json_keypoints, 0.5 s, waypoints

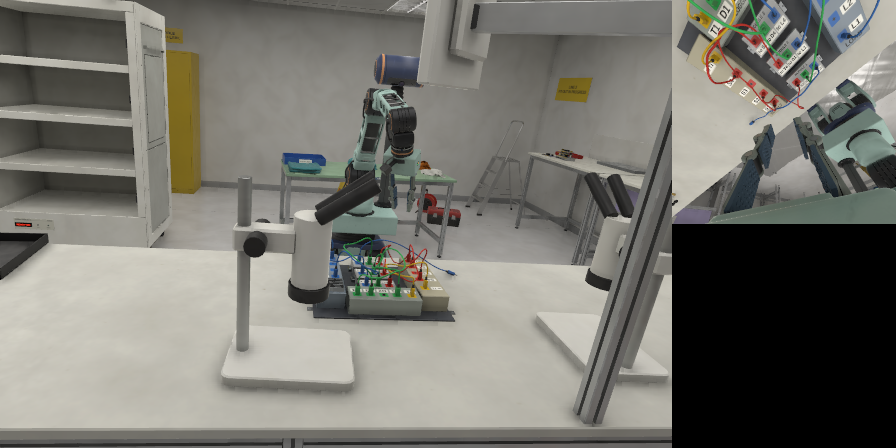R 479 73 272, -34 19 -92, -50 -86 0, 36. Base. Camera 1754 -259 606, -95 10 -31, 8 99 8
{"arm": {"points": [519.8, 49.7, 382.6, 493.5, 97.3, 272.0, 465.0, 48.6, 272.2]}, "base": [0.0, 0.0, 0.000]}

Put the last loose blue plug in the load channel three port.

{"arm": {"points": [500.6, 146.5, 382.0, 473.4, 172.7, 264.6, 478.0, 116.5, 264.6]}, "base": [0.0, 0.1, 0.000]}
